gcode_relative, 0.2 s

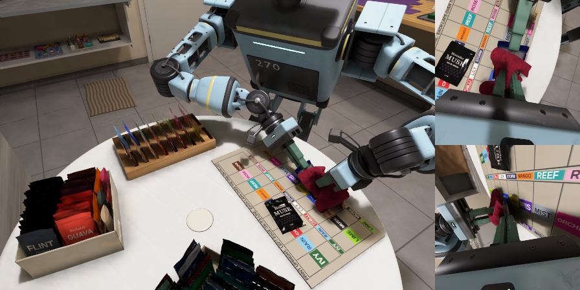R 441 201 52, 31 81 -50, -18 -46 -87, 3. L 468 266 53, -19 -46 -87, -93 38 1, 11. Base. Camera 991 267 570, -64 -39 -66, -52 85 0

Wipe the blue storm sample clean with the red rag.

T1 G91 G1 X0.0 Y0.0 Z0.0 A0.0 B0.0 C0.0 S3.7
T2 G91 G1 X-6.1 Y-14.8 Z-4.0 A0.2 B0.0 C0.3 S7.7
